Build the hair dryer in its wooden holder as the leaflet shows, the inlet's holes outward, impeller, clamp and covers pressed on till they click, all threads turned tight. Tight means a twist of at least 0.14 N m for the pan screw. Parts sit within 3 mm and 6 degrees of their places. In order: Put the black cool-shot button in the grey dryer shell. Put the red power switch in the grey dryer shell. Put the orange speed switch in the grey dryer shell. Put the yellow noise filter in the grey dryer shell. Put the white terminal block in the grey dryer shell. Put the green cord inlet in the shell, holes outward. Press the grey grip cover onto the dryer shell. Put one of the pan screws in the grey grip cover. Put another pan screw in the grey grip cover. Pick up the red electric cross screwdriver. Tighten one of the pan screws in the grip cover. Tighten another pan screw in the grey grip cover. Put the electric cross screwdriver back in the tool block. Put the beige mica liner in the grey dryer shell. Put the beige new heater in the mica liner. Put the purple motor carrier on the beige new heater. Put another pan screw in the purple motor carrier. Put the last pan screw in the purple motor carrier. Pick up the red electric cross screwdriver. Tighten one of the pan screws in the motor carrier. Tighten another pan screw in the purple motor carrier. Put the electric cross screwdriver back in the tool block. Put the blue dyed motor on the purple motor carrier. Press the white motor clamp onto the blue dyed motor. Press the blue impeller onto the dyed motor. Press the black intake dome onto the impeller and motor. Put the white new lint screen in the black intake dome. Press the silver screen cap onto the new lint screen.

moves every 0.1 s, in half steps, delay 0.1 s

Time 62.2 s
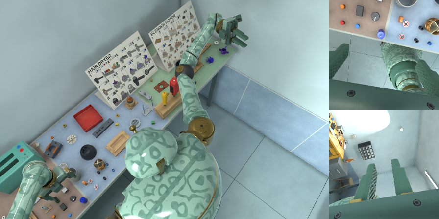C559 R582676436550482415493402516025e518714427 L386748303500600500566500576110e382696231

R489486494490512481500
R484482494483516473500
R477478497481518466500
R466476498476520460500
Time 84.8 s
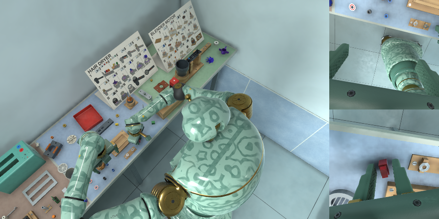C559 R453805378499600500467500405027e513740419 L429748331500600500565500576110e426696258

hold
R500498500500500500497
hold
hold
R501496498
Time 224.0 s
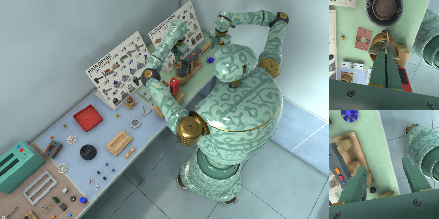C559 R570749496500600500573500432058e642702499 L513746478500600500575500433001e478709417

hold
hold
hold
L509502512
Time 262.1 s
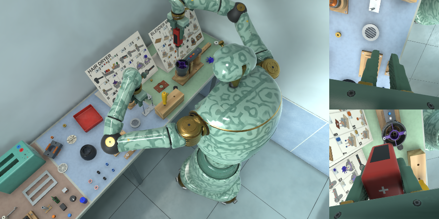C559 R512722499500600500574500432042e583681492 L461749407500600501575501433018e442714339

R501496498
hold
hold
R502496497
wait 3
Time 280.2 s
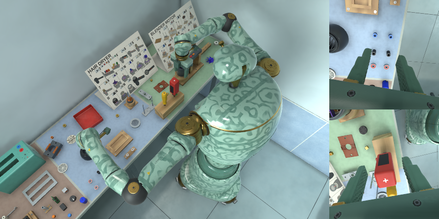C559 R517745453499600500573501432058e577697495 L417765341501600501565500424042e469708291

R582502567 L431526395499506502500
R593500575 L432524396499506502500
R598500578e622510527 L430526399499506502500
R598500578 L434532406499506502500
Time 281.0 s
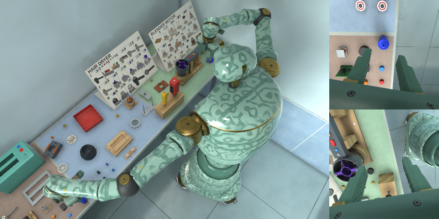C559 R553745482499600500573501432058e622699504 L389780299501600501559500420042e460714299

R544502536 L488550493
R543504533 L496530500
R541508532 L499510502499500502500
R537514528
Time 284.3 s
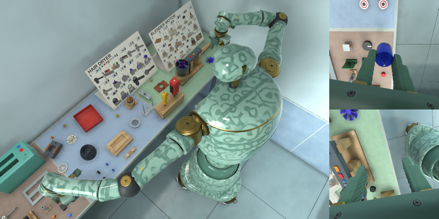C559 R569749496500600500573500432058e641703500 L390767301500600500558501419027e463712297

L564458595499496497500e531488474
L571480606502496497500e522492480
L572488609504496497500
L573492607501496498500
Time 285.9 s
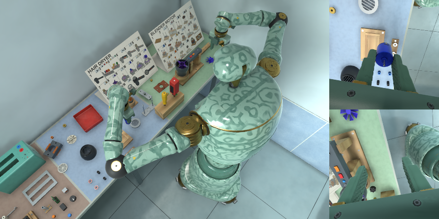C559 R569749496500600500573500432058e641703500 L449750388499600500567501426027e448715318

L571490606501496498500
L571490606500496500500
L571490606500496500500
L571490606501496498500
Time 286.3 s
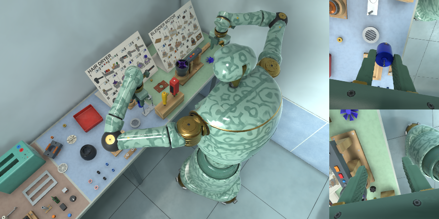C559 R569749496500600500573500432058e641703500 L464748411499600500569500428027e441714346

L571490606503494499500
L571490606503494499500
L571490606503496499500e538490620
L571492606503496499500e549494617
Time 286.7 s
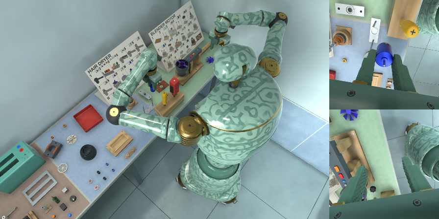C559 R569749496500600500573500432058e641703500 L479746434500600499572500430027e445710373

L571492606503496499500e559492611
L571490606503496499500e568490604
L571490606503496499500e576492598
L570490608503496499500e586492592
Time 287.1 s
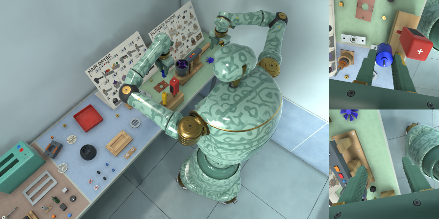C559 R569749496500600500573500432058e641703500 L495744457500600499573500432027e457708398

L568492607503496499500e598494587
L569502605502494501500e611502580
L565514601
L552544579503496499500
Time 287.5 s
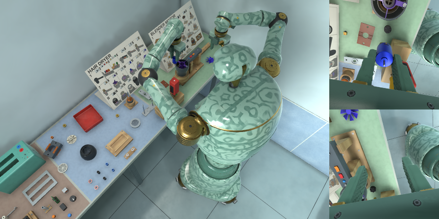C559 R569749496500600500573500432058e641703500 L510743480500600499576499435027e479706417

L534570554
L514574528
L503562511
L498538503
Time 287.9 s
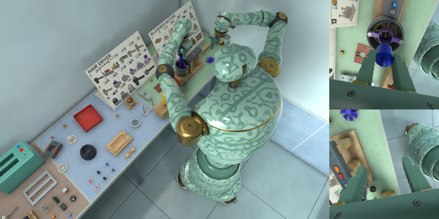C559 R569749496500600500573500432058e641703500 L519755492500600499577500436027e495713425

hold
hold
hold
hold
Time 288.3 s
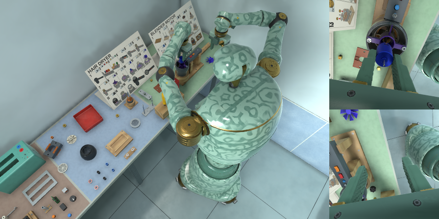C559 R569749496500600500573500432058e641703500 L519760493500600500577500436027e495716425

L507510499
L512522500500502500500
L509524500
L504520500
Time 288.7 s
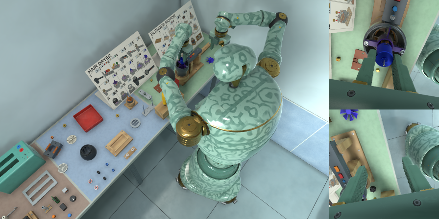C559 R569749496500600500573500432058e641703500 L521763493500600500576500435027e496718425

L501512498
hold
hold
L500498500
hold
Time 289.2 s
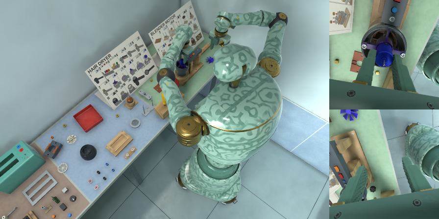C559 R569749496500600500573500432058e641703500 L521766493500600500576500435027e496719425

hold
L501514498
L501526498
L498528499
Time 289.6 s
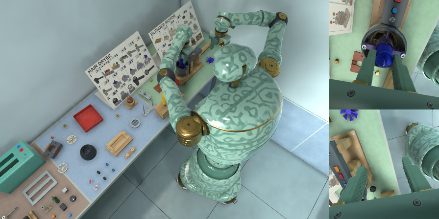C559 R569749496500600500573500432058e641703500 L521767493500600500576500435027e496720425

L498520499
hold
L501502498
hold
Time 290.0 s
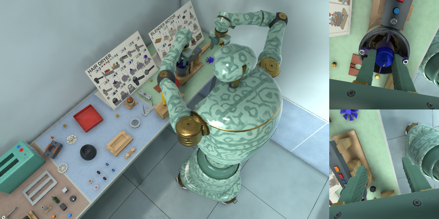C559 R569749496500600500573500432058e641703500 L521771493500600500576500435027e496723425

hold
R515506515500502500490 L501500498500500500511
R533514535500504500500
R553524557500506500500
R566532574500506500500 L503494499
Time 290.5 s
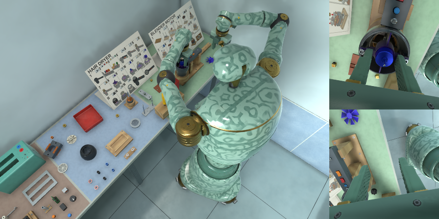C559 R572751499500600500572500431048e645704498 L521771493500600500576500435038e496723425

R576536582500506500500 L500472500
R577536584500508500500 L499448497
R576536582501508498500 L496420491
R572534577501506498500 L487404479
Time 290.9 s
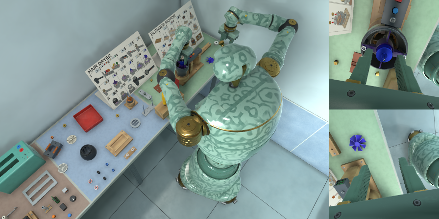C559 R587758517499600499569500428048e656709493 L521766493500600500576500435038e496720425

R557526562503506499500 L467412452
R544520548 L446434424
R533516539503502499500 L433464403
R532516536500504500500 L428486395
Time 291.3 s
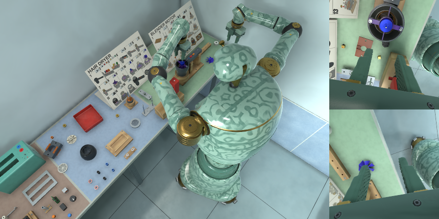C559 R600765530500600500566500425048e660711490 L514748484500600501576501435038e483710420

R533520535500504500500 L427496393
R532522534 L427498393
R526526528503502499500 L428500391e420504405
R519526520 L428500391e429506398
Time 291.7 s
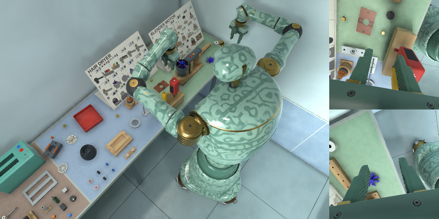C559 R607769538500600499564500423048e661712489 L499746462500600502576501435038e460708401

R510516510 L427498393e437504391
L427498393e448502388
R501498498500502500500 L429498394e456504382
L431498397e470504387
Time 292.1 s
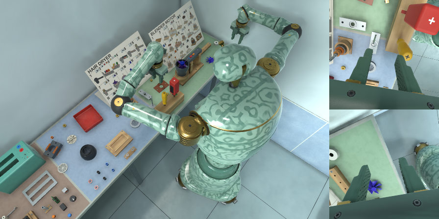C559 R610773541500600500564500423048e661713489 L483746439500600501576501435038e446710378

L443500413e481504402
L454500431e489504421
R500500500 L463502443
L468502450
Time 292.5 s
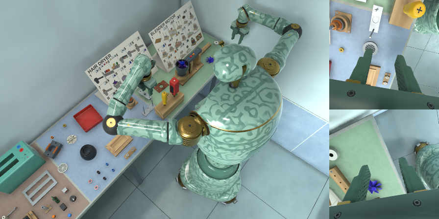C559 R610773541500600500563500422048e661713489 L470745421500600501576501435038e442711357

L469502453
L470506456
L475514463
L480520470
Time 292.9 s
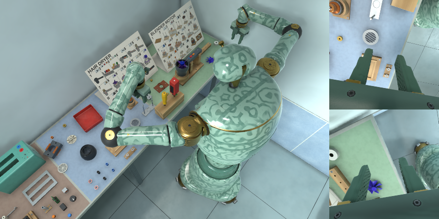C559 R610773541500600500563500422048e661713489 L463746411500600501576501435038e442712344

L489514482
hold
hold
hold
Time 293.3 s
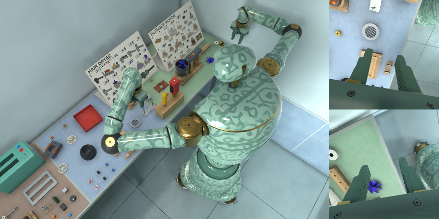C559 R610773541500600500563500422048e661713489 L460749407500600500576501435038e442714339

B502500503
B507500513
B513500526
B518501537
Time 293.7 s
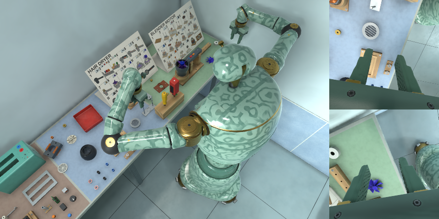C559 R607773542500600500564500423048e658713492 L460749406499600500577501436038e442714338

B520501542
B520501541
B517501534
B512501523
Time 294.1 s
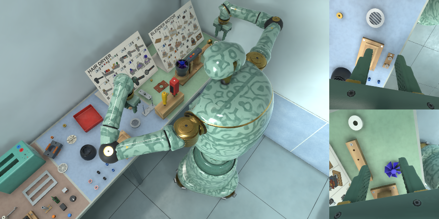C559 R581773550500600500573500431048e639713506 L451749398500600500584500446038e441714328

B505500510
hold
hold
hold
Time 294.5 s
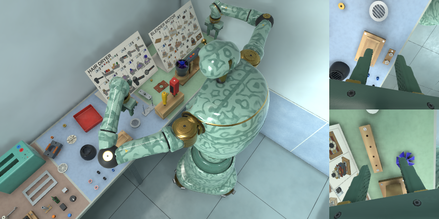C559 R571773553500600500576500435048e631713511 L448749395500600500586500449038e441714325

hold
hold
hold
R511516514
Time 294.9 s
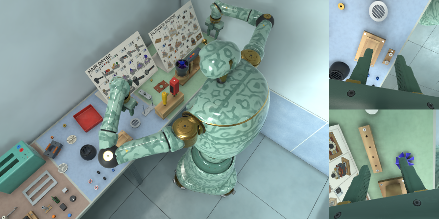C559 R572773553500600500576500435048e631713511 L448749395500600500586500449038e441714325

R522534531
R525542539
R526542537
R526540534
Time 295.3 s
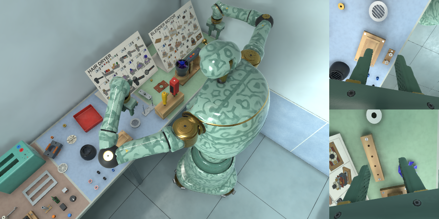C559 R575779558500600499576500435048e630714511 L448749395499600500586501449038e441714325

R523538532
R519538531
R520540529
R517540524503498500500
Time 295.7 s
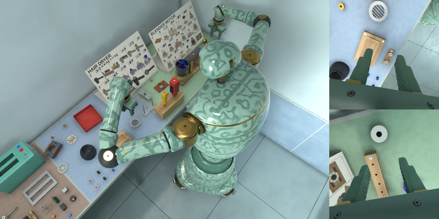C559 R580788565500600499576500435048e627716513 L448749395499600500586501449038e441714325

R513536519
R508522509
hold
hold
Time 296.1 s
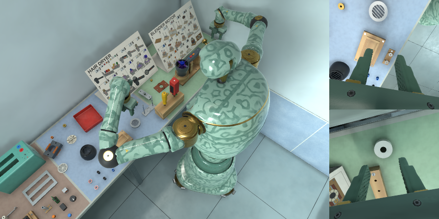C559 R583795569500600500576500435048e624718514 L448749395499600500586501449038e441714325

hold
R505514504
R509530508
R511536509
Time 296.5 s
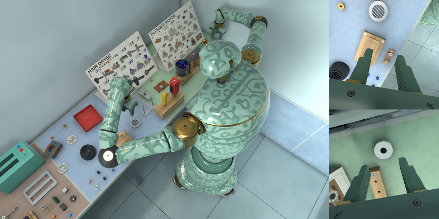C559 R583796570500600500576500435048e624719514 L448749395499600500586501449038e441714325

R509532508
R505530504
R503526500
R501514498
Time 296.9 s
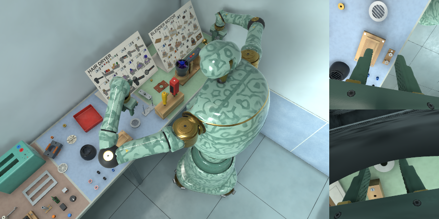C559 R585804571500600500576500435048e622722514 L448749395499600500586501449038e441714325

hold
hold
R500498500500500500475
hold
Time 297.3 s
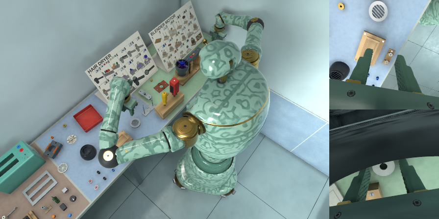C559 R585806571500600500576500435048e621722515 L448749395499600500586501449038e441714325

hold
hold
R501496498
R501482498
R500464500
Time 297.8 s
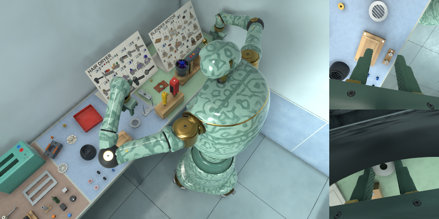C559 R585806571500600500576500435033e621722515 L448749395499600500586501449038e441714325

R500434500
R501408498
R496392492
R489388486
